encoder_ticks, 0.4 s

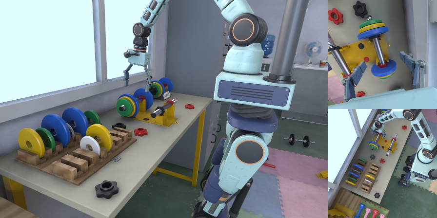R joints 18 39 8 106 -9 30 -93, 529 -105 143, 10 -1 -100, 99 -4 10, 114. Torso joints 441. Base. Camera 25 828 377, 33 -89 -31, -93 -36 5
2253,2491,2134,3253,1949,2390,994,114,441,0,0,2048

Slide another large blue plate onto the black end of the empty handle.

2096,2459,2107,3316,1939,2302,1143,119,441,0,0,2048
